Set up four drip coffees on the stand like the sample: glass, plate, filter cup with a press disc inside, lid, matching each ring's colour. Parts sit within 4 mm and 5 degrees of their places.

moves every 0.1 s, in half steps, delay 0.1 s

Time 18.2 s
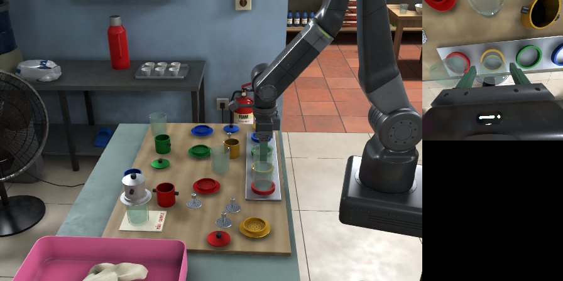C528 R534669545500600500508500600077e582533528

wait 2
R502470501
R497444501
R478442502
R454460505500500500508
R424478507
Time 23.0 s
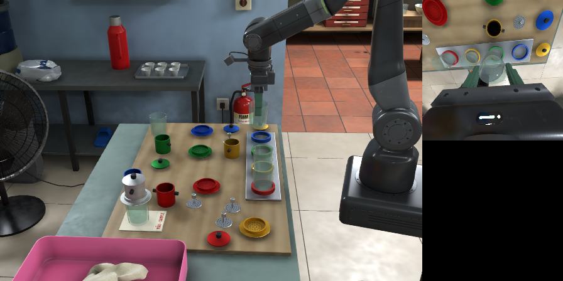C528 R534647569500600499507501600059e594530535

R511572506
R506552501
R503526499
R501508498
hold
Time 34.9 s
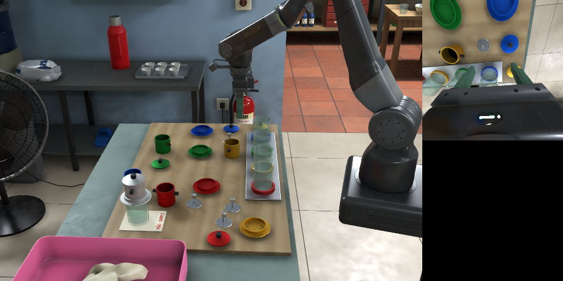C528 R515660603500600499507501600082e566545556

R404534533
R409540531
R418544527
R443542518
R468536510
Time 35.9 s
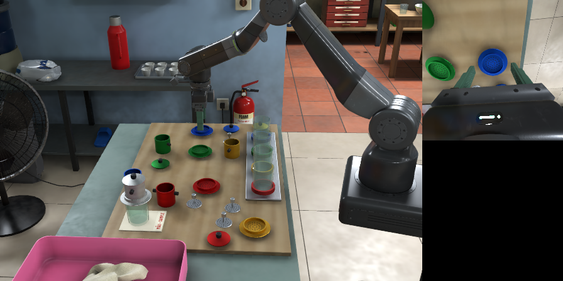C528 R488675612500600500507500600082e547563564

R503522499
R501524498
R501518498
R501514498
R503508499
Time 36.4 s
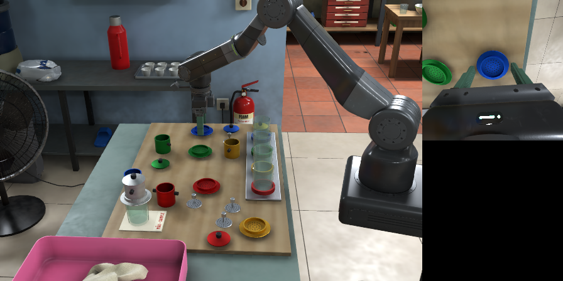C528 R488680612500600500507500600082e545566565

hold
hold
R501498498500500500460
R501500498500500500460
R501500498500500500460
hold
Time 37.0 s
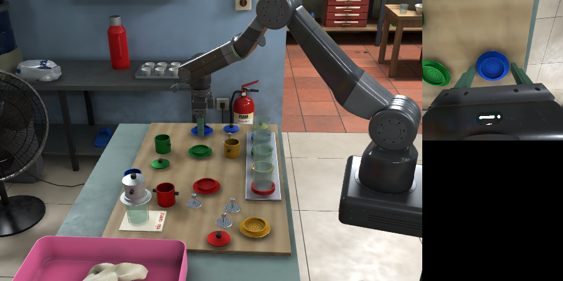C528 R488681612500600499507501600082e545566565

hold
R501498498500500500460
R501498498500500500490
R501498498502500501490
R503496499502500501490
R503484499
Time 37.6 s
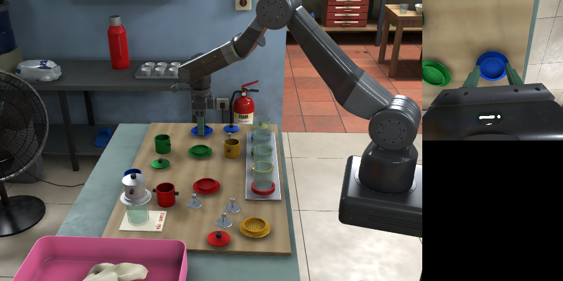C528 R488681612500600500507500600057e545566565

R503470499
R505454498
R514442496
R533430488
R554426479
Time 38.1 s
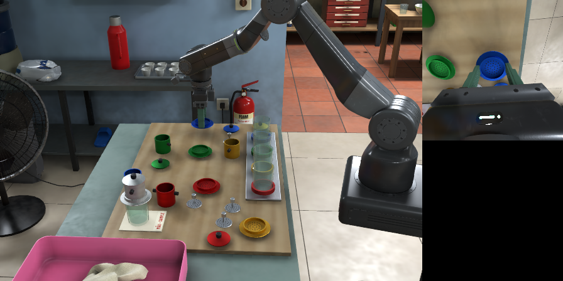C528 R491668611500600500507500600057e551558562

R573434473
R586450470
R594464468
R595472466
R597478465
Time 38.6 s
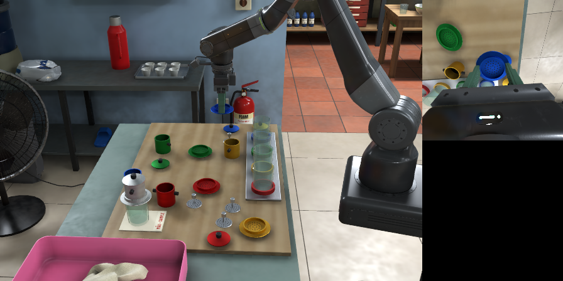C528 R511656605499600500507500600057e570542554

R597484465
R595492466
R586500470
R563512479
R539520486
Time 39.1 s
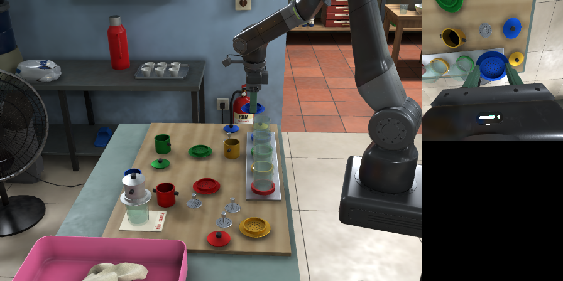C528 R535654596499600500507500600057e585534548

R517516493
hold
hold
hold
hold
R501506498
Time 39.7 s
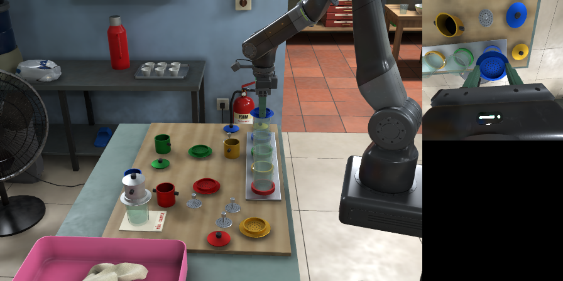C528 R538657595500600500507500600057e585534548

R501516498
R501522498
R501520498
R501514498
R501508498500500500515
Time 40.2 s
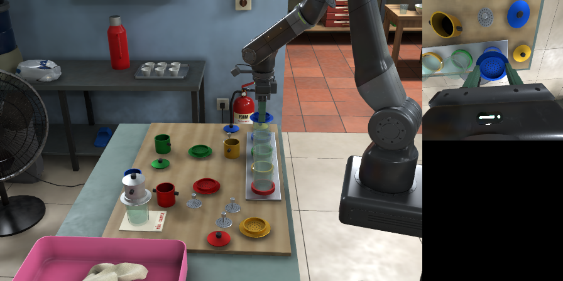C528 R538662595500600500507500600057e582536549

hold
hold
hold
R503500499
hold
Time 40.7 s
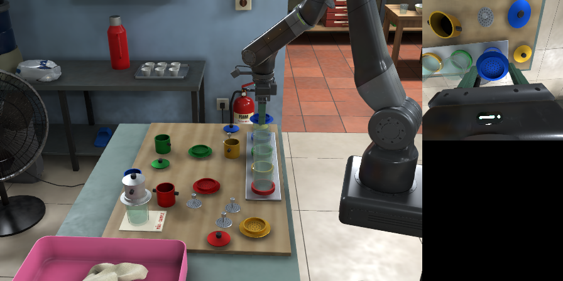C528 R538662595500600500507500600072e581536550

hold
hold
R501484498
R499466497
R489454494
R473454488500500500510
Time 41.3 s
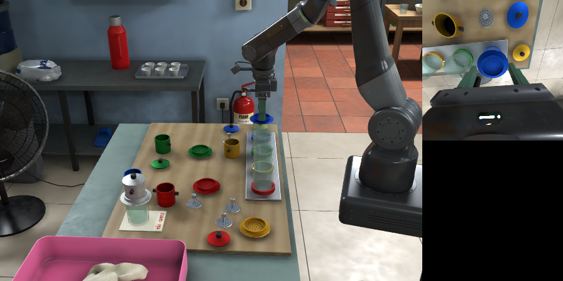C528 R537657595500600500507500600072e584534547

R444474477
R422498468
R410520464
R412530465
R414536466
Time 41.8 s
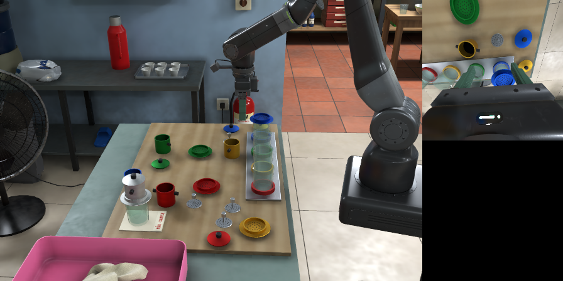C528 R517657587500600500507500600082e574538546

R416540467
R417542468
R420542467
R424542469
R433540472
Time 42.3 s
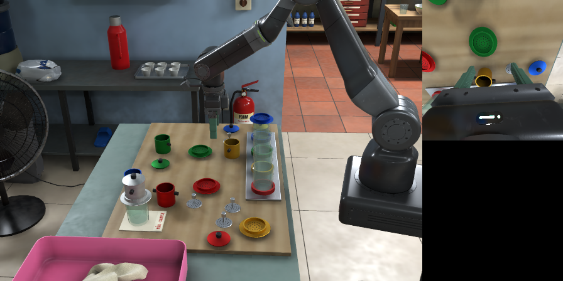C528 R495668579501600500507500600082e556549545

R451536481
R469528486
R486514493
hold
R502498501
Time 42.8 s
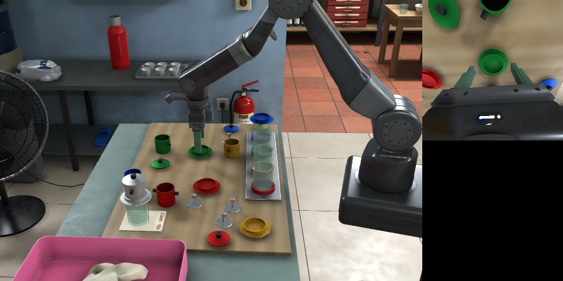C528 R487675576500600500507500600082e549554544

hold
hold
hold
R503510499
R504522500
R503526499
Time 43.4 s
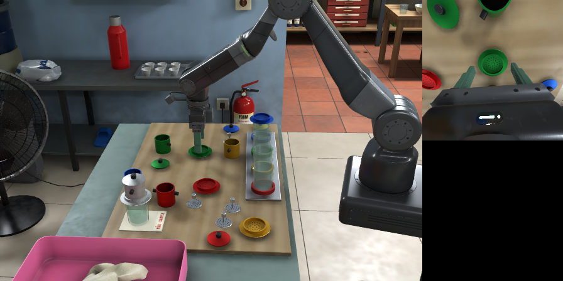C528 R487677576500600500507500600082e547555544

R503520499
R503514499
R502508501
hold
hold
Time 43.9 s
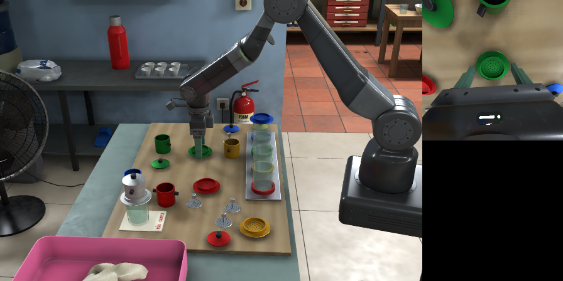C528 R487681576500600500507500600082e546557545

R501498498500500500460
R501498498500500500460
R501498498500500500460
hold
R502500501500500500460
R502500501500500500460
R502496501500500500490
R503486499500500500490
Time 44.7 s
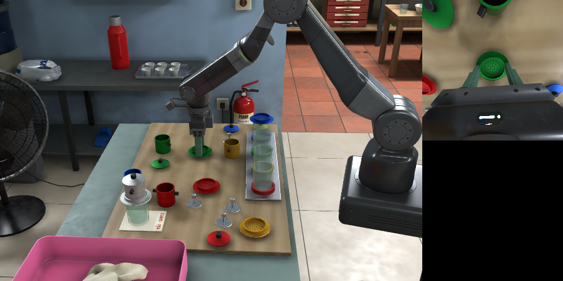C528 R487680576500600500507500600057e546557545

R503470499499500502490
R504452500
R507438499500500500500
R517420498
R531410496
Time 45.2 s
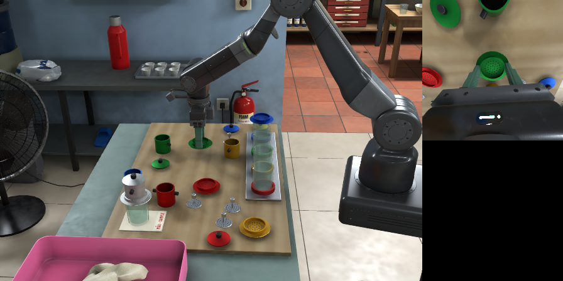C528 R488669576500600500507500600057e553550543

R557414494
R577432491
R593458490
R600480489
R605496490
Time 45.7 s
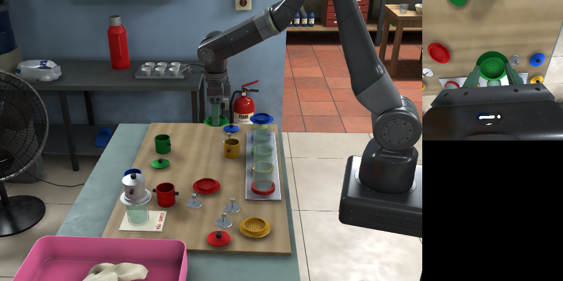C528 R506652574500600500507500600057e574537539

R606506488
R601512488
R591514489
R570518492
R546518495
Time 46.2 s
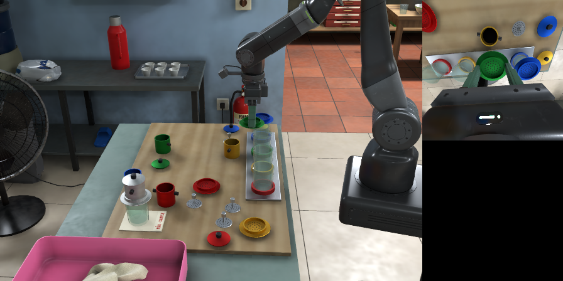C528 R532655571500600500507500600057e589531536

R522512496
R507502499
hold
hold
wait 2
R501508498
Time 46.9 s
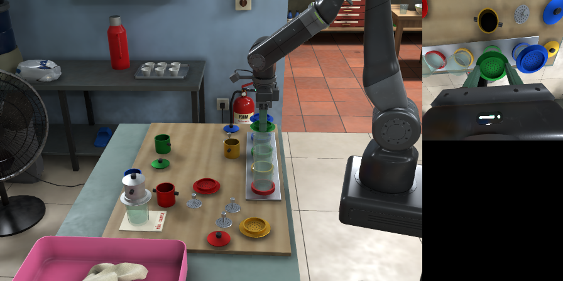C528 R536657570500600500507500600057e589531536

R501516498
R500520500
R500520500
R503516499
R501508498500500500515
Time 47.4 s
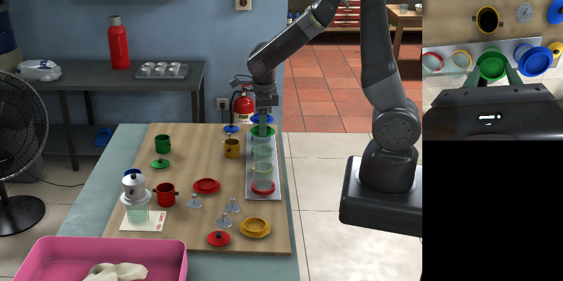C528 R536662570500600500507500600057e586532537

R500502500
hold
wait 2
R503500499
hold
hold
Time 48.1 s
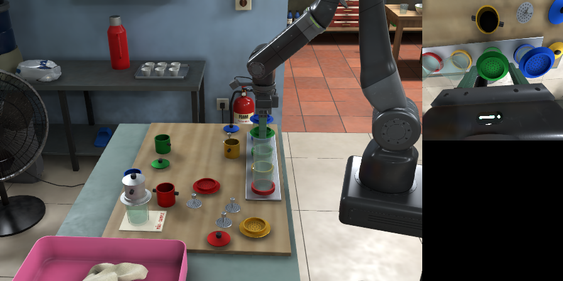C528 R536662570500600500507500600072e585532538

hold
R500484500
R499466497
R490454485
R475454471500498500510
R453474448
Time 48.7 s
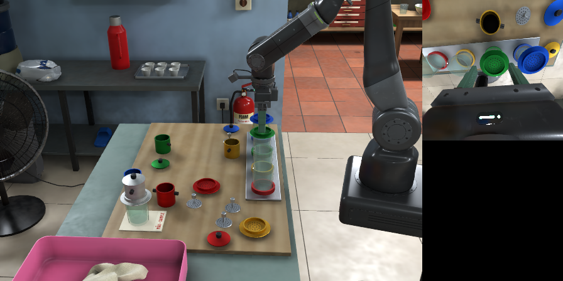C528 R533654567500600500507500600072e590531535

R434498432500498500500
R427520423500496500500
R427530423500496500500
R429536424499494502500
R429540424499494502500
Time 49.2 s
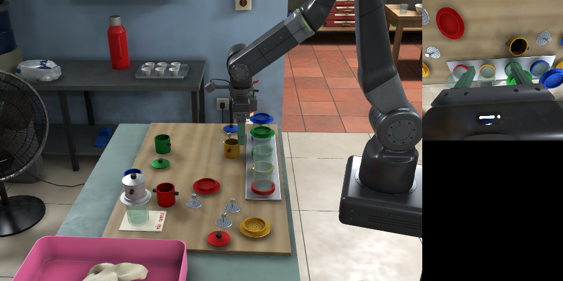C528 R515659548500600500503500600082e577535529

R431542425
R433544426499496502500
R435544430499496502500
R440542437499496502500
R455536452
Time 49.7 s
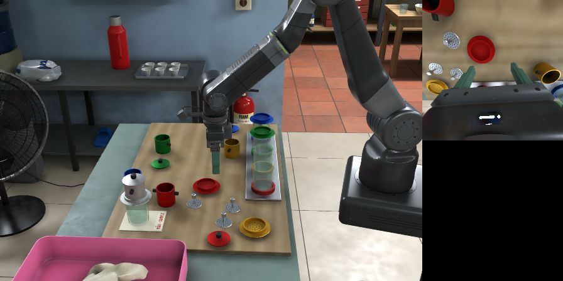C528 R496670529500600500500500600082e560544520

R473530470
R489516487
R497504496498498499500
hold
hold
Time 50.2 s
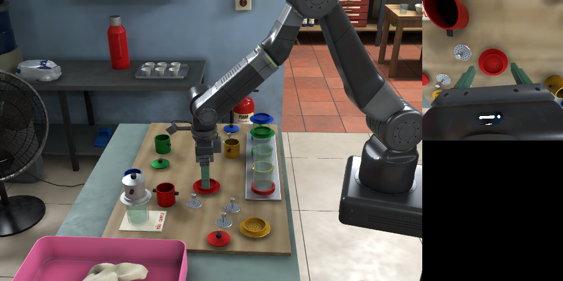C528 R492674525501600500498500600082e555548518

hold
hold
R504498502
hold
R503498504
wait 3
R503510499
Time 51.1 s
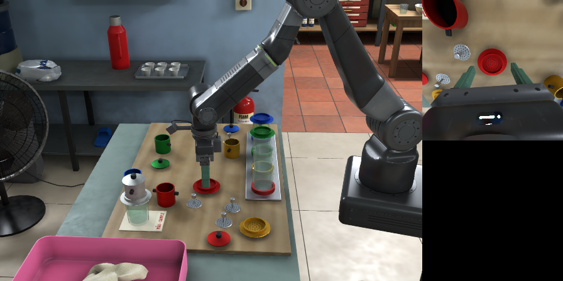C528 R493674525501600500499500600082e555548518

R503522499
R503526499
R503522499
R503514499
R502508501
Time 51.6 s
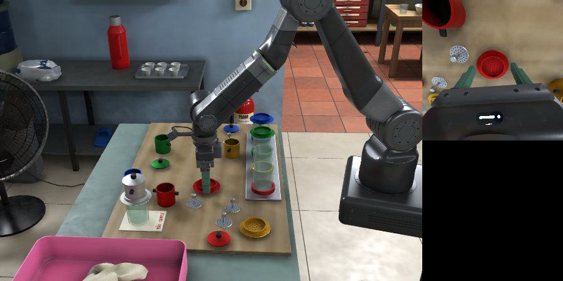C528 R493680525501600500499500600082e552551517

hold
hold
R502498501500500500460
R502498501500500500460
R502498501501500503460
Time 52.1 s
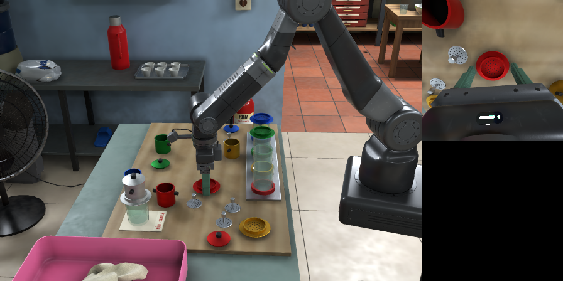C528 R493681525501600500498500600068e551551517

R502498501501500503460
R504498500500500500490
R503498499500500500490
R502496501500500500490
R502486501
R502470501
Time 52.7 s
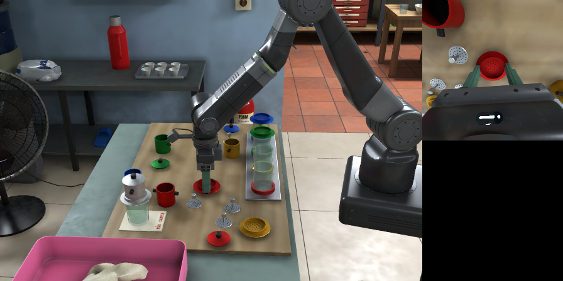C528 R493680525500600500499500600056e552550517

R504454500
R509440500500502500500
R523424499500504500500
R540414496500504500500
R565424493500504500500
